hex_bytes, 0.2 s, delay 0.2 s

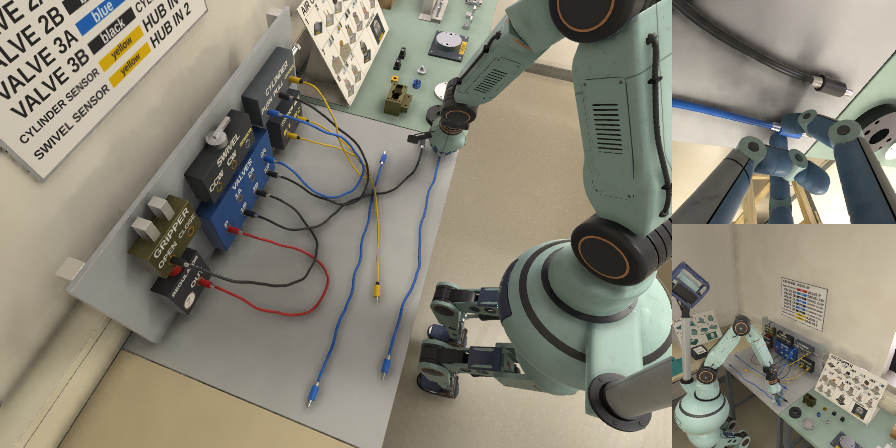R 293 772 695, 12 95 31, 33 -33 89, 18, tips 0 28 101, 10 0 142, -12 1 143. Base. Camera 787, 1 86 51, 100 -1 0

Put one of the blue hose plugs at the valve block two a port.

85C7AF66C7FD848738FB4800800800800800800800800800800800800
